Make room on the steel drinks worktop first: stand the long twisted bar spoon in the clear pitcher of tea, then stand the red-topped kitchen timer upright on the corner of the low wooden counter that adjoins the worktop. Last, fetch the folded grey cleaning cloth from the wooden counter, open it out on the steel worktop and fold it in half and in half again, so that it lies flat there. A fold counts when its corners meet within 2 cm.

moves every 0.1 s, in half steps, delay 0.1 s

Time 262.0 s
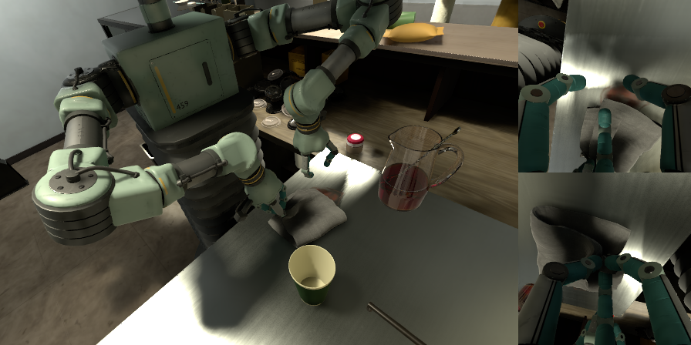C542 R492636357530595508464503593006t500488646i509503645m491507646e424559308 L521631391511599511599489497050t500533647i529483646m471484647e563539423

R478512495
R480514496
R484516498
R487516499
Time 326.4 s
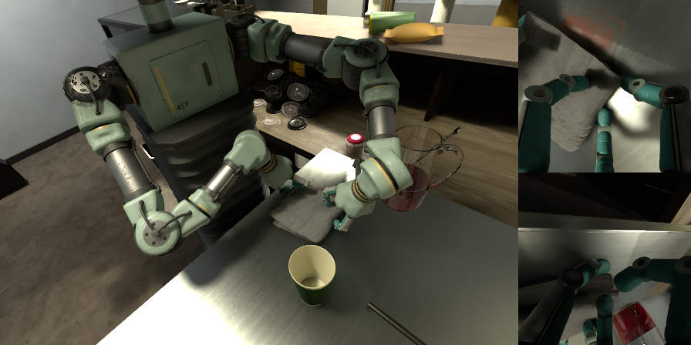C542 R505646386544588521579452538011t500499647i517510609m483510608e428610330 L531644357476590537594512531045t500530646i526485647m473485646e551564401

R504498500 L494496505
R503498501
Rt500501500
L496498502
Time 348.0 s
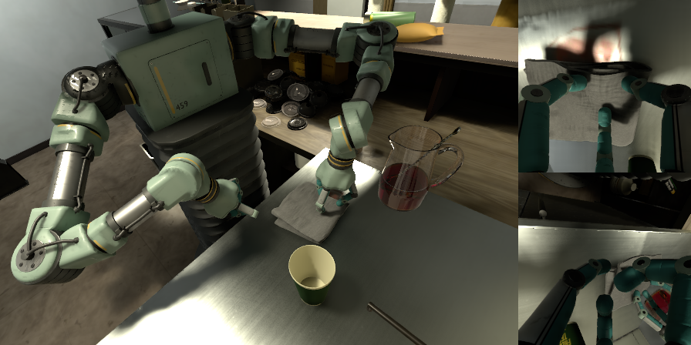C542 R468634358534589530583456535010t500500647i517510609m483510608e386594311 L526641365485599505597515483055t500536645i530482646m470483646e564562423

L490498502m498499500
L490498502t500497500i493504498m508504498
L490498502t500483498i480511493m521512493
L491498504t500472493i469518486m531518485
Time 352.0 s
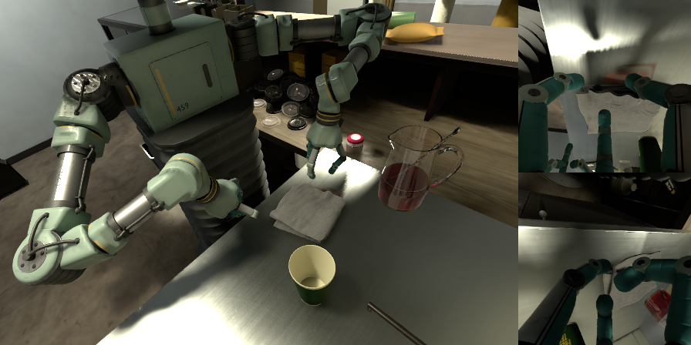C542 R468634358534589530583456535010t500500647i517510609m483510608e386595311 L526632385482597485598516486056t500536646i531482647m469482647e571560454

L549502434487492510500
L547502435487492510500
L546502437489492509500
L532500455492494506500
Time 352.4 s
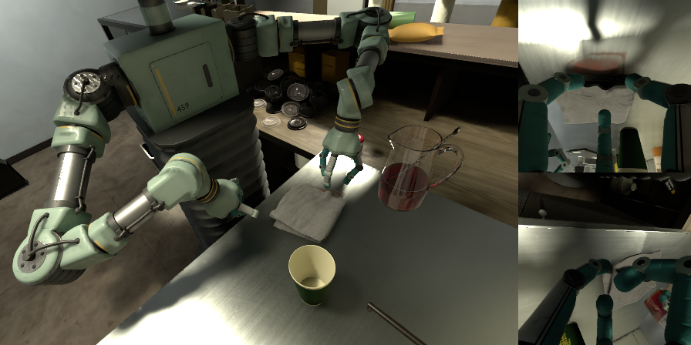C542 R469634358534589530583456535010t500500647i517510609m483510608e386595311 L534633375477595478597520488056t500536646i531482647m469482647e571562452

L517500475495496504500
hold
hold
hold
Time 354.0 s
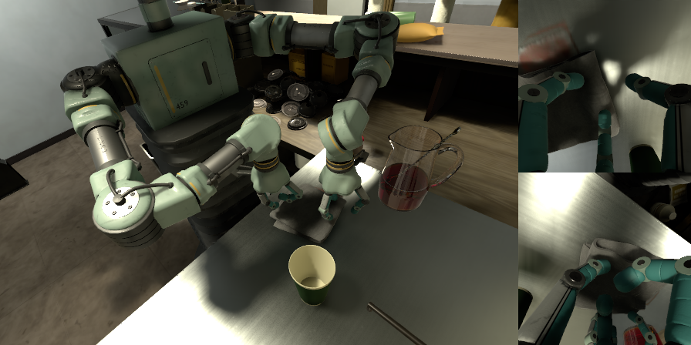C542 R492634361502600503570496571010t500500647i517510609m483510608e436575316 L531639356505600500592495461057t500536646i532482647m468482647e560556414

R515526504 L496522502
R504526500
R498522496
R493520494 Lm500499499
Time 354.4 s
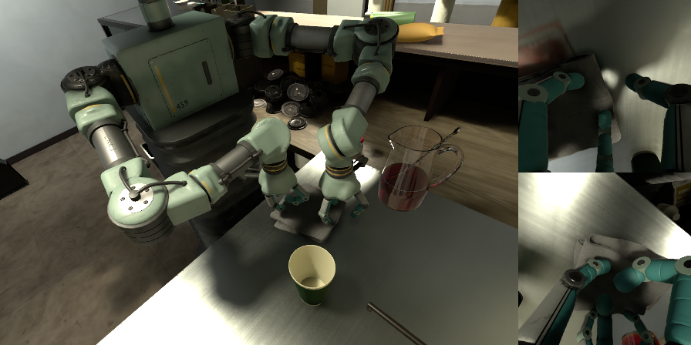C542 R494638361502600502570497571010t500500647i517510609m483510608e437577318 L531642356505600500592495461057t500536646i532482646m468482647e560558414

R491514491 Li500499500
R489508490
R488504488
R488500488
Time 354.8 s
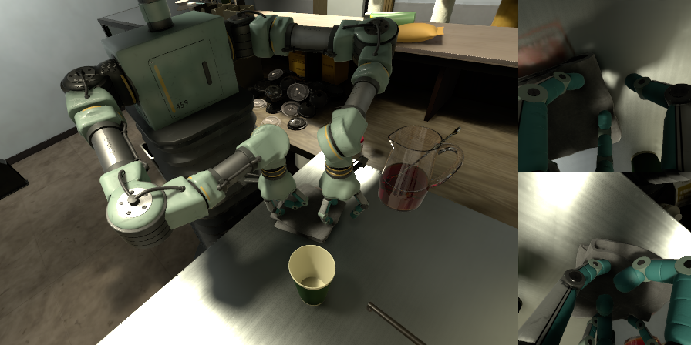C542 R493640360502600502570497571010t500500647i517510609m483510608e435578317 L531642356505600500592495461057t500536646i531482646m468482646e560558414

R487500486 Lm500499501
R488500488
R490498492
R491498495
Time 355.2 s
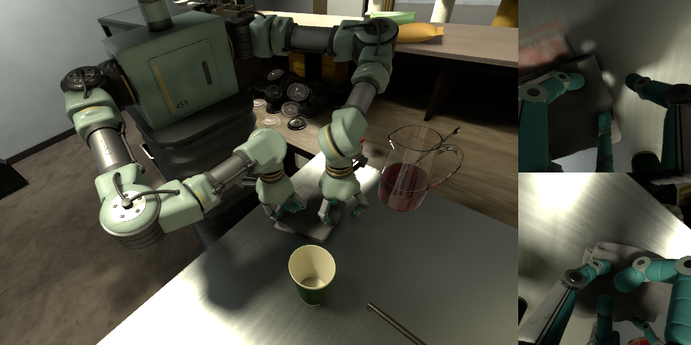C542 R492641357502600502570497571010t500500647i517510609m483510608e433578316 L531642356505600500592495461057t500536646i531482646m468482646e560558414

Li500499501
hold
R498498501 Li500498501
hold
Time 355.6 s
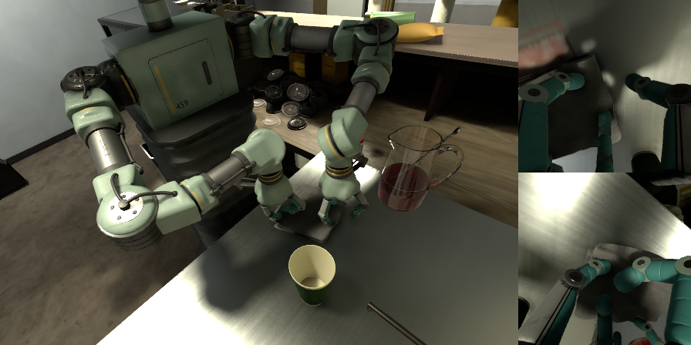C542 R491641357502600502570497571010t500500647i517510609m483510608e433578315 L531642356505600500592495461057t500536646i531482647m468482646e560558414

R497498499 Lm500498501
R495500498 Li501499500
R491502495
R490504493
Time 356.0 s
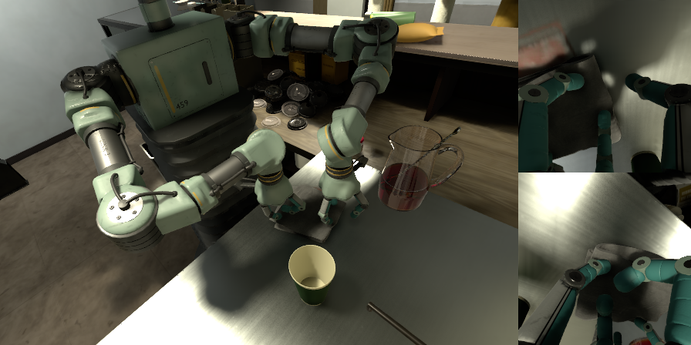C542 R491641357502600502570497571010t500500647i517510609m483510608e432578315 L531642356505600500592495461057t500536646i531482647m468481647e560558414

R490504493
R491506495t500500499
R491506495 Lm500499500
R491508495t500499500 Li501499500
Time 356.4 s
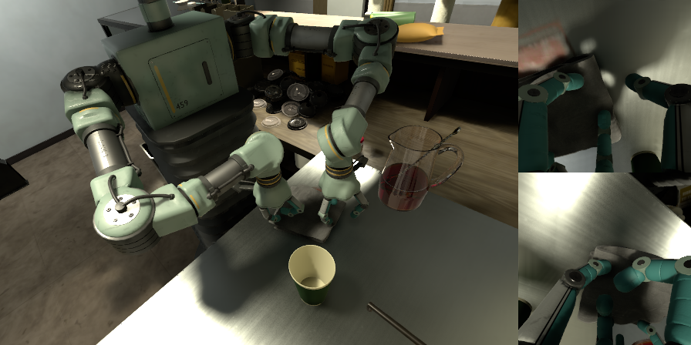C542 R490642356502600502570497571011t500501646i517510609m483510608e431579315 L531642356505600500592495461057t500536646i531482647m468481647e560558414

R494506496
Rt500498501
hold
Rt500497502
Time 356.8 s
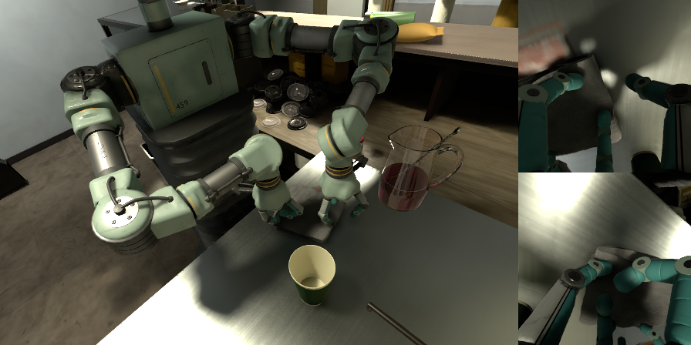C542 R489643355502600502570497571011t500502645i517510609m483510608e430580315 L531642356505600500592495461057t500536646i532481647m469481647e560558414

Rt500496502 Lm501500500
Li501500500m501500500
Rt500496502 L497498503m501500500
R496492500 L496490502m500500501
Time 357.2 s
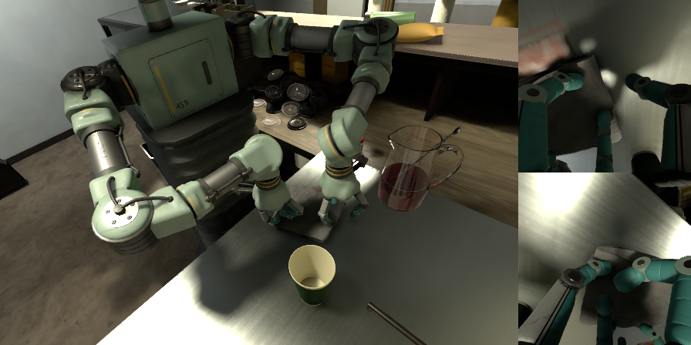C542 R489643355502600502570497571011t500501646i517510609m483510608e430580315 L531642356505600500592495461057t500536646i532482646m469481647e560558414

R496484500t500496503 L497480503t500496500i497502500m504502500
R496476500 L497470503t500488500i490506500m511506500
R496472500 L496466506501498502500m511507499
R493472499 L496470511501492508500t500488500i490506500m511507499
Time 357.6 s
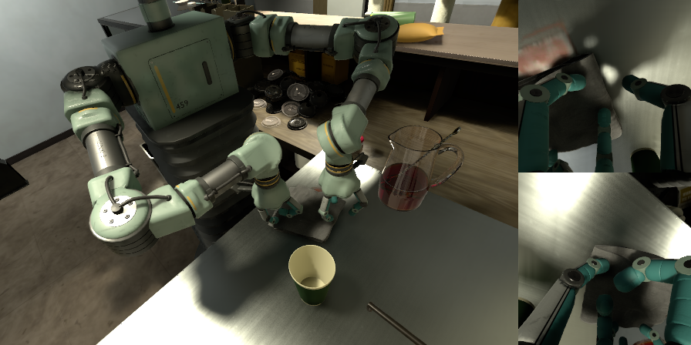C542 R489641355502600502570497571012t500498648i517510609m483510608e430578314 L531639356505600500592495461040t500527647i525486647m476486647e560556414

R487470495501500497500t500501499 L494478516503484516500t500488500i490506500m511507500
R475470489506500493500t500502498 L492486521505480522500t500488500i490506500m510506500
R463470481508500490500 L493490523506478524500t500495500m506504500
R454472477512500488500t500502499 L491492524507478525500t500493497i490505496m509505495
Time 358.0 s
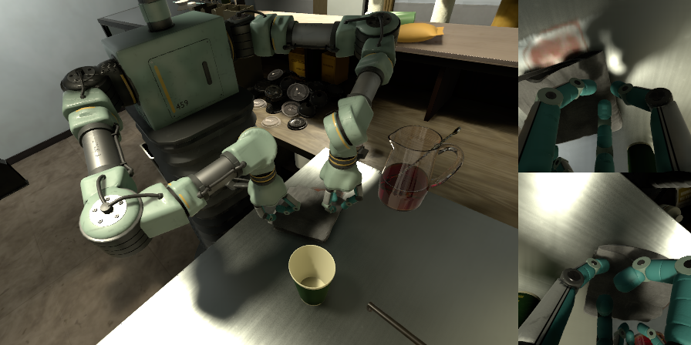C542 R487636354505600504570493571011t500499647i517510609m483510608e426576312 L530636359495600502595505470015t500515647i515492647m487492647e562556418

R449472475512500488500t500501500 L490492522506478524500t500497500i497501500m503502500
R449472475514500487500 L490492522506478524500t500493497i492504496m508505496
R449472475514500487500 L491494524506478524500t500486493i483510489m517510489
R449472475514500487500 L492494526506478524500t500499499i498502499m502501499
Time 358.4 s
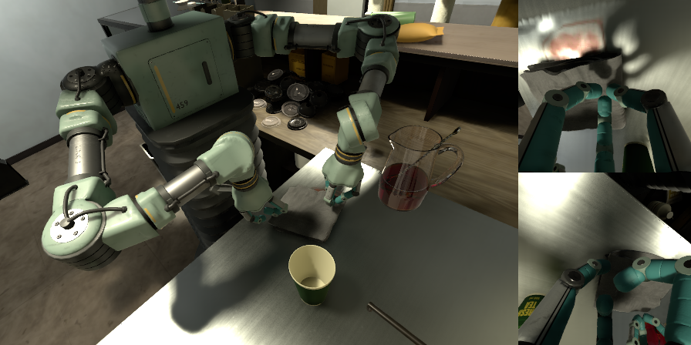C542 R479632350512599511569484570010t500500647i517510609m483510608e412577307 L529636362482598504597519482000t500508644i507496643m494497643e564559423

R453474477512500488500 L493494523504480524500t500499500i498501499m503501499
R466480482 L493494519504486518500t500504503i504498503m497497503
Lt500501501i501499501m500499501
Lt500498499i497502499m503502498
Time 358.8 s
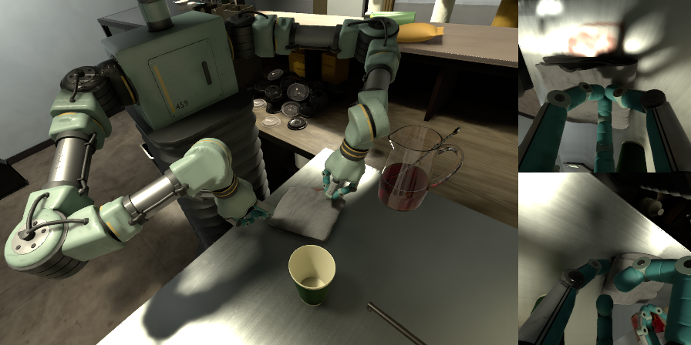C542 R473629346517597517568476569010t500500647i517510609m483510608e401577306 L528635365471596504595529491003t500510646i509495645m493495645e566561428

Lt500502501i502499502m497499502
Lt500502501
L498498501
L490500507500498500500
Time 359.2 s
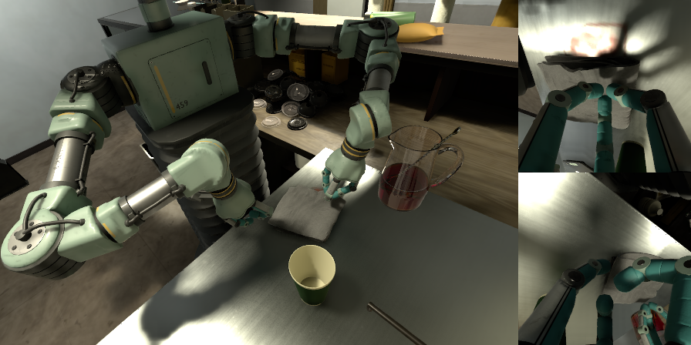C542 R473629346517597517568476569010t500500647i517510609m483510608e401577305 L528635365470595504595530491007t500512646i510495647m490495647e566562428

L476504515498494501500m499499500
L464508523498492501500
L459512525498490501500
L465516520498492501500
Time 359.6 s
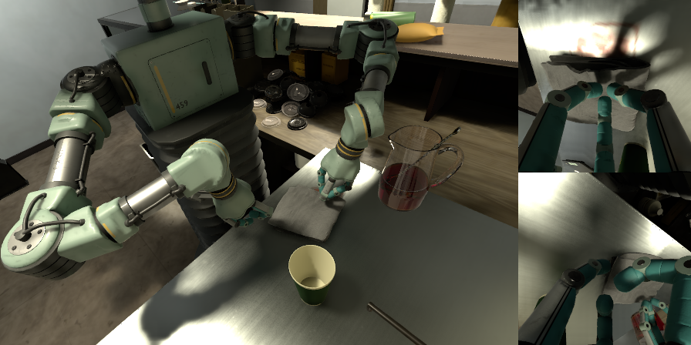C542 R473629346517597517568476569010t500500647i517510609m483510608e401577305 L523636368470595503595530494008t500512646i510494647m490494647e566563430

L476520515498494501500
L486524508
L493524503
L495520502498500496500t500503500i502498500m498499500
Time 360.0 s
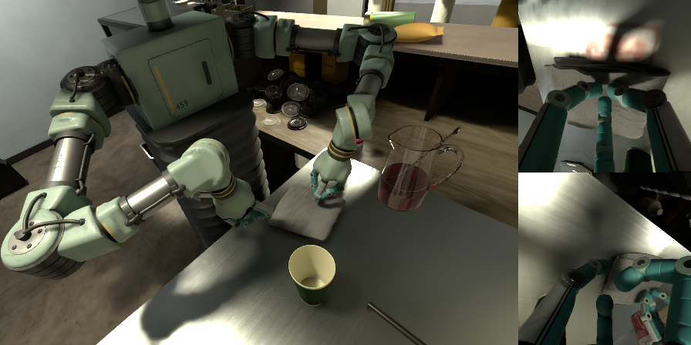C542 R473629346517597517568476569010t500500647i517510609m483510608e401577305 L521640369470595501595530497008t500512646i510494647m489494647e566566431

L492512501497500493500
L490504502492500488500t500506500i505497500m496497500
L488498503492500488500t500507501
L486498504492500486500t500509501i505497500m495497500e498490490
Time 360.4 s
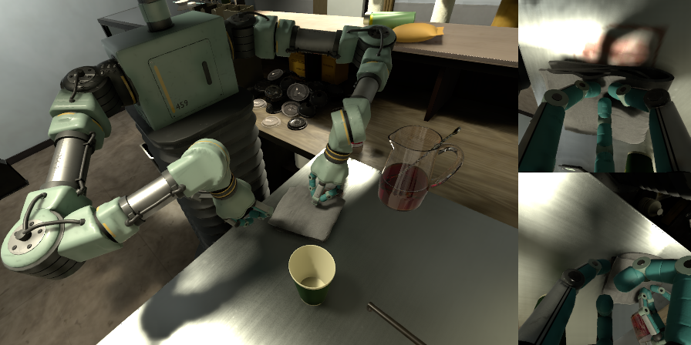C542 R473629346517597517568476569010t500500647i517510609m483510608e401577305 L520642369474597499597526496015t500515645i513492646m486492647e566567431

L488498503493500485500t500509501i505497500
L486500504493500485500t500511501i507496500m495497500
L488500503495500489500t500510501i507496500m496498500
L488498503496500491500t500511501i509495500m495497500
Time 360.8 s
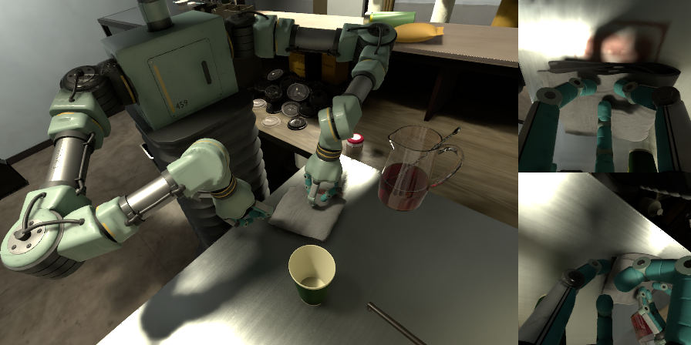C542 R473629346517597517568476569010t500500647i517510609m483510608e401577306 L518642369481598495598518495029t500523646i519489646m482489647e566565429

L490498502t500510502i507495501m496498500
L490498502498500495500t500511502i509494501m495497500
L490500502t500509501
L490500502500500496500t500511501i508495500m495497500
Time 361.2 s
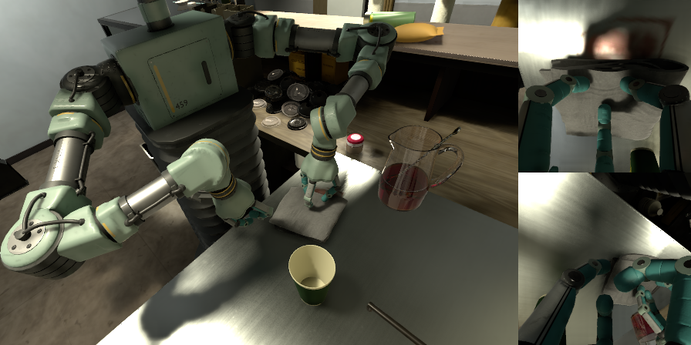C542 R473629346517597517568476569010t500500647i517510609m483510608e401577306 L517641370485599494599515495044t500531646i527484647m477486647e566565428

L490500502
L490498502500500496500t500511501i507496500m495497500
L490498502
L490500502t500510500i506496500m495497500
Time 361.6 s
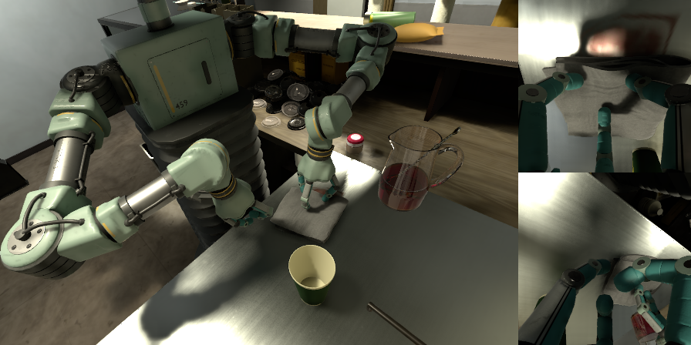C542 R473629346517597517568476569010t500500647i517510609m483510608e401577306 L515641370487599494599513495057t500539646i534481646m472484647e565564427

L490500502499500498500
L490500502t500508500i506496500m495497500
L490500502501500497500i504497500
L490500502t500508501i505496500m495497500
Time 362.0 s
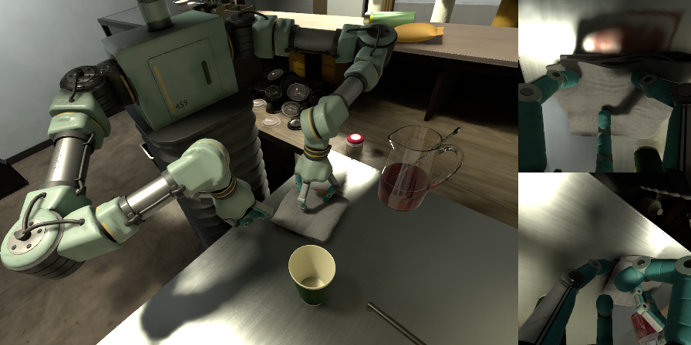C542 R473629346517597517568476569010t500500647i517510609m483510608e401577306 L514641370488599493599512495069t500545646i539478646m467481647e565565425

L488500503501502497500t500506501
L488500503t500508500i505497500m495497500
L488500503t500506500
L490500502502500499500t500507500i505497500m495497500
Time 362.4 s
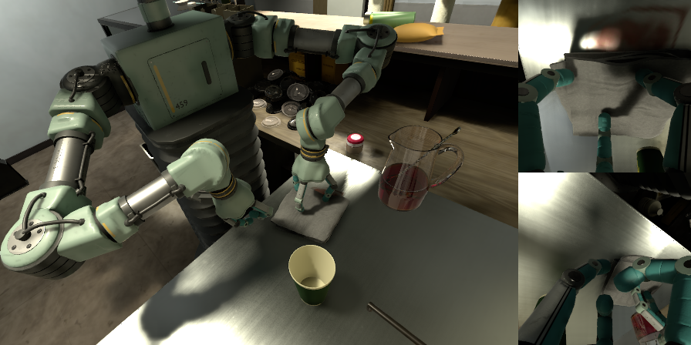C542 R473629346517597517568476569010t500500647i517510609m483510608e401577306 L512641370489599494599510494080t500550646i543475646m462478647e564564424

L490500502t500505500
L493498503502500499500t500503500i499501500m502501500
L495498502t500491499i488507499m512507498
Lt500480498i475514496m524514494
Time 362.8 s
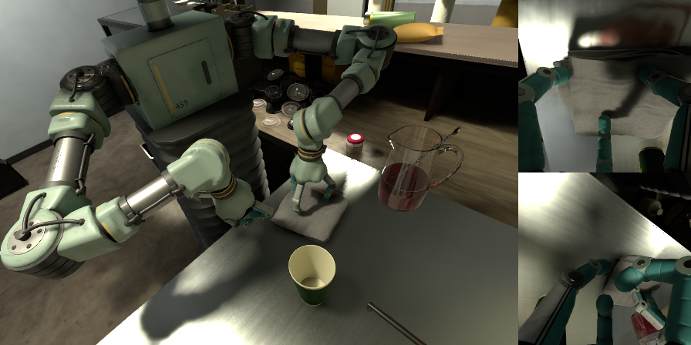C542 R473629346517597517568476569010t500500647i517510609m483510608e401577306 L511641370490599495599509494081t500553646i543475646m463478647e563564423

L497500503500500500500t500470494i466520489m532519487
Lt500476495i475515492m524514491
Lt500487498i489507498m510506498
Lt500497502i501500504m500500505
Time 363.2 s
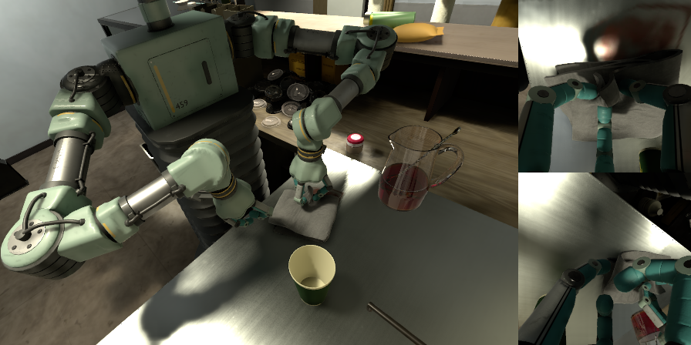C542 R473629346517597517568476569010t500500647i517510609m483510608e401577306 L511642370490599495599509494017t500524641i514493639m491495638e563565422

Lt500501503i504497505m496497506
Li504497503
Lt500500502i503498503m498498503
L498498501m498499502
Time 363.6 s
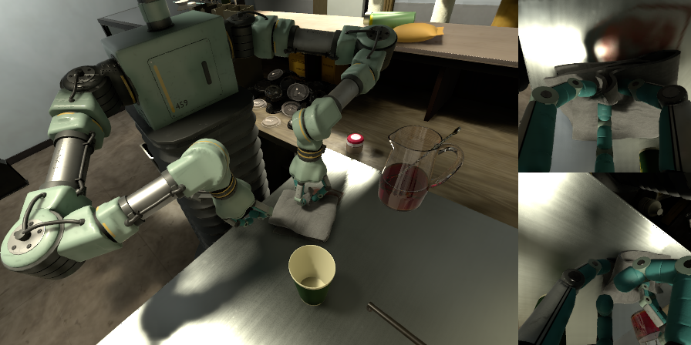C542 R473629346517597517568476569010t500500647i517510609m483510608e401577306 L511642370490599495599510494025t500525645i518490644m487492643e563565423

Lt500500501i502499502m498499502
hold
Lt500501501
hold
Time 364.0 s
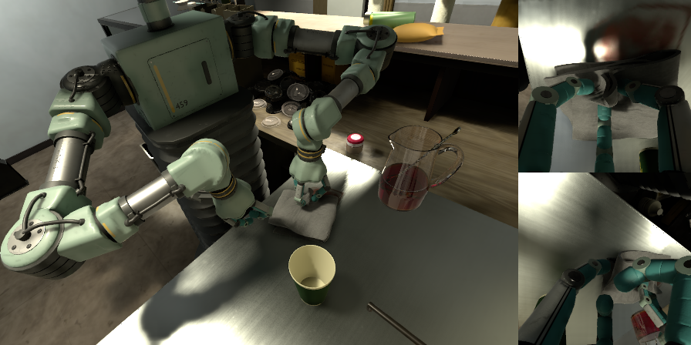C542 R473629346517597517568476569010t500500647i517510609m483510608e401577306 L511641370490599495599510494027t500524645i520489646m485491645e563565422

L500494500t500503501i503498501m496498501
L502488499t500509501i508495501m488494502
L502482499t500514501i513493501m482490501
L504478498t500513500i512493500m484491500
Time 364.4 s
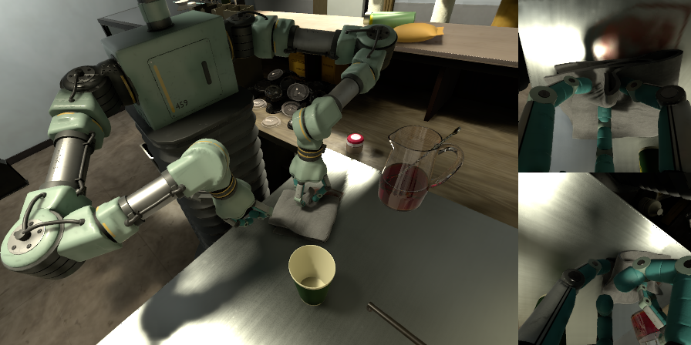C542 R473629346517597517568476569010t500500647i517510609m483510608e401577306 L512640370490599495599510494043t500531647i526485647m477487647e564564423

L506472499t500510500m490494500
L510466498t500504500m495497500
L512458497t500501500
L514454498t500499500
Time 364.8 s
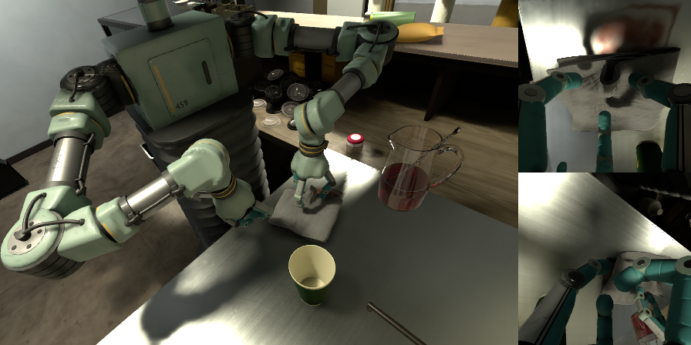C542 R473629346517597517568476569010t500500647i517510609m483510608e401577306 L513636369490599495599510494062t500540647i534481646m467481647e564561423

L521452497496500500500
L530456499493502499500
L540464502488502499500
L546470504484502498500
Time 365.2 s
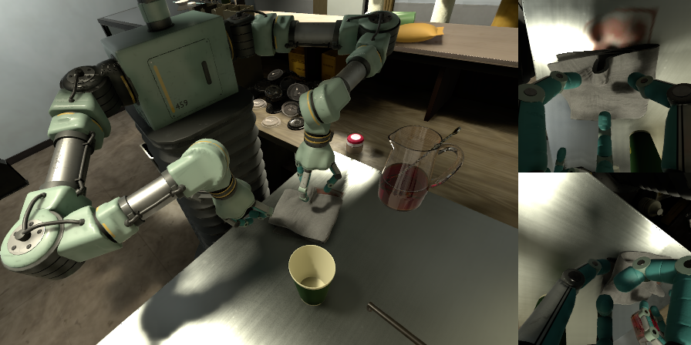C542 R473629346517597517568476569010t500500647i517510609m483510608e401577306 L517629368490599492599509493062t500539647i534480646m466481647e566557427

L537480505487502499500
hold
hold
hold
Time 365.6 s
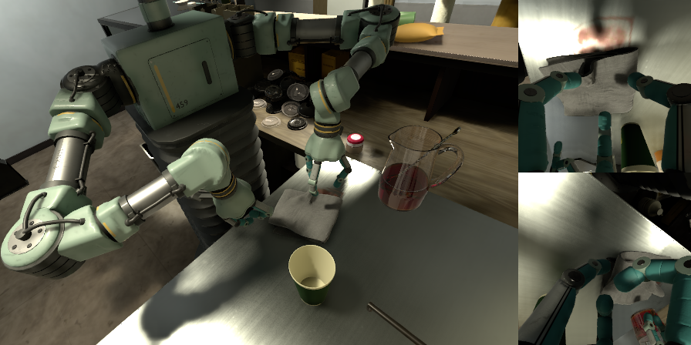C542 R473629346517597517568476569010t500500647i517510609m483510608e401577306 L522627369490599486599508492062t500539647i534480646m466481647e568556433

hold
hold
R516502502502500499500 L495498504493512499500t500498500i498501500m502501500
R535504500 L495498509484526498500t500496499i496502499m505502499
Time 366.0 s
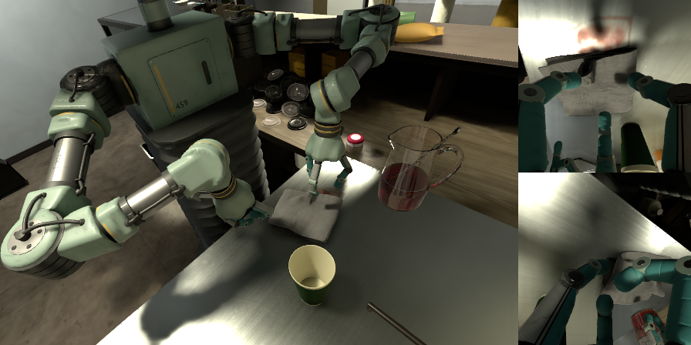C542 R474629346517597517568476569010t500500647i517510609m483510608e401577306 L522627369491598486599508491062t500539647i534480646m466481647e568556434

R552508499503500497500 L494498511479536496500t500487497i485509496m516509495
R558508498503500497500 L495498513476540495500t500496499i496503499m505503499
R560508497503500497500 L494498511476542495500t500489497i486508496m513508496e509500540
R560508497503500497500 L494498511476542495500t500506502i506496503m492496503
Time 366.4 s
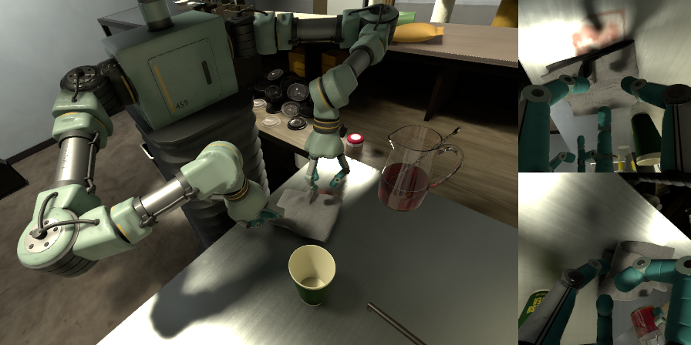C542 R482631346518597519568474569010t500500647i517510609m483510608e408579307 L522627370488596476595504470042t500531645i525486644m476486644e569557440

R559508495 L492498510476542495500
R560510497503500497500 L492498510476542495500
R560508497 L492498510476542495500
R560510497503500497500 L494498511476542495500i502499500
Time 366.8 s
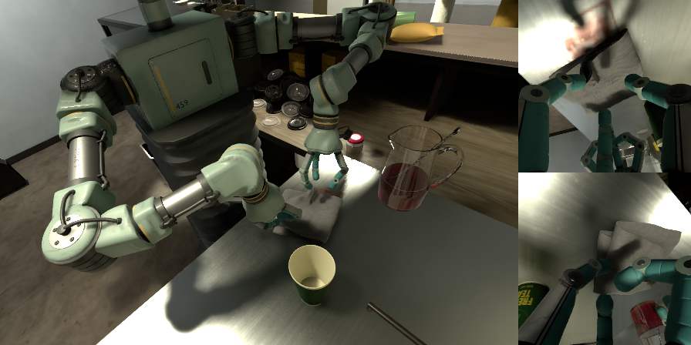C542 R492632345519596520567472569010t500500647i517510609m483510608e415580309 L521627371484593467586497449055t500536647i530482647m469483647e570557446

R557508496 L494498511476542495500
R556510497502500495500 L494498511476542495500
R547514497 L493498510476542495500
R534518498 L493500508476542495500
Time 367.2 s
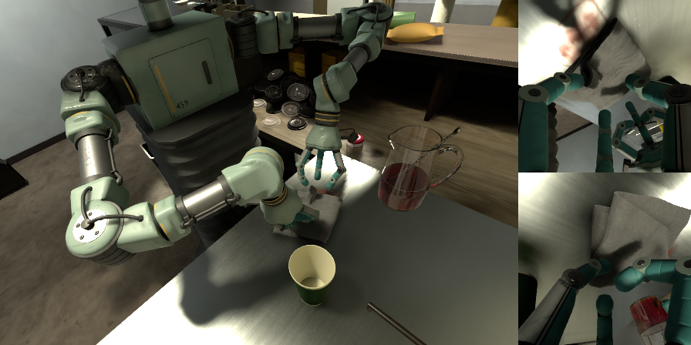C542 R502634345521595521567470568010t500500647i517510609m483510608e422581312 L520627372478589459572487432056t500536647i531482647m469482647e571559454

R522520499 L493500508476542495500
R511520500 L494502507477540497500
R503520501 L494504507477538497500e499502527
R498518501 L494508507479534498500
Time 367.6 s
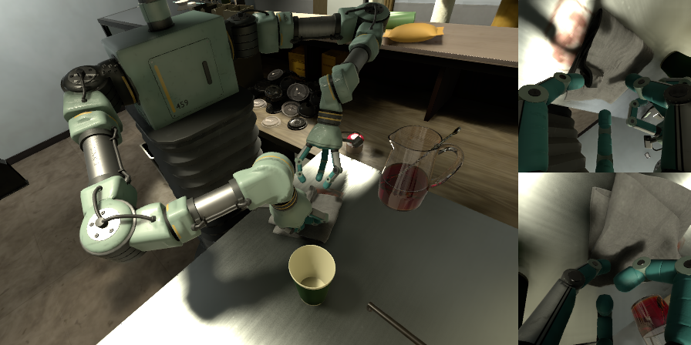C542 R505638344521595522566470568010t500500647i517510609m483510608e424583313 L519627373470584454555476420056t500536647i531482647m469482647e571560459

R498518501 L491516504486524498500
R498518501 L490524502
R498520501 L491534500
R496518500 L492534497
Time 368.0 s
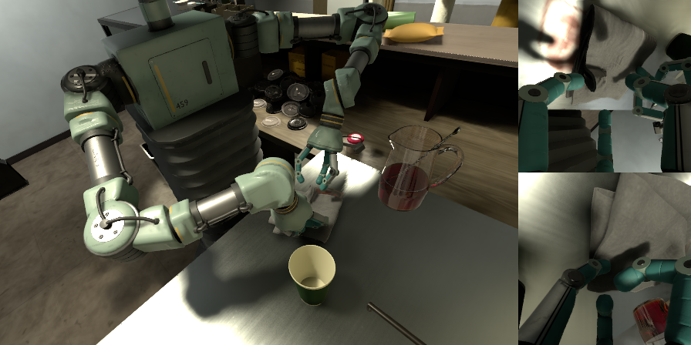C542 R505641344521595522566470568010t500500647i517510609m483510608e424585314 L518631374465581453546471416056t500536647i531482647m469482647e570562461

R496512500 L495526498
L495512498
hold
R498500501
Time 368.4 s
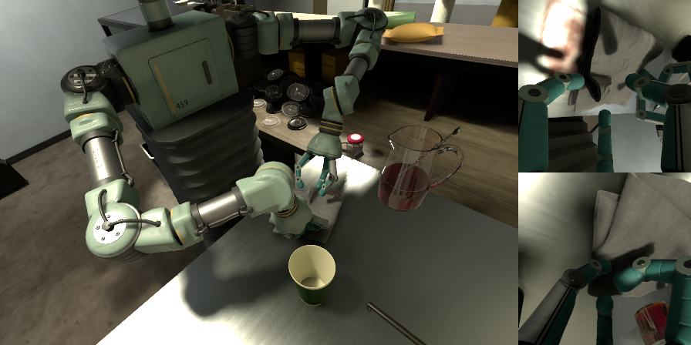C542 R505643344521595521566470568011t500501646i517510609m483510608e424586314 L518634373465581453546471416056t500536647i531482647m469482647e570564460

hold
Rt500498501
hold
hold
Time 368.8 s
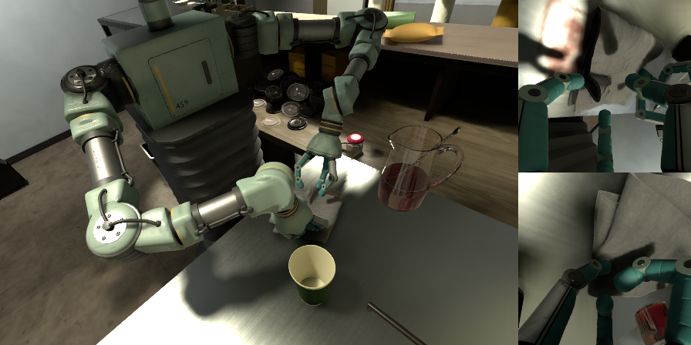C542 R505643344521595521566470568011t500501646i517510609m483510608e424586314 L518634373465581453546471416056t500536647i531482647m469482647e570564460

L496498500
Rt500498501
hold
hold
